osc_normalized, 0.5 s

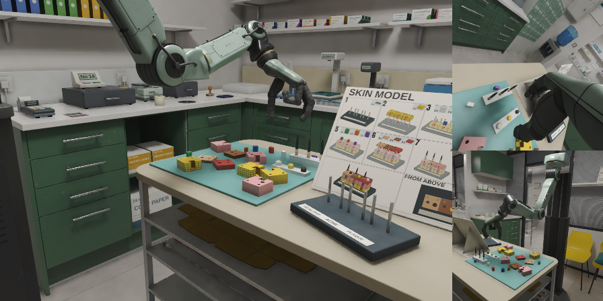R 666 -128 174, -16 -7 -98, 44 -90 -1, 73, tips 20 10 149, 31 102 150, 8 102 150, -13 48 80. Base. Camera -218 -681 347, 71 65 -27, 67 -74 1

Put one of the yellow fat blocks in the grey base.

[-0.205, -0.135, -0.221, -0.035, 0.092, -0.536, -0.26, 0.000, 0.000, 0.000, 0.000, 0.000, 0.000, 0.000, 0.000, 0.000, 0.000, 0.000, 0.000, 0.000, 0.000, 0.000]
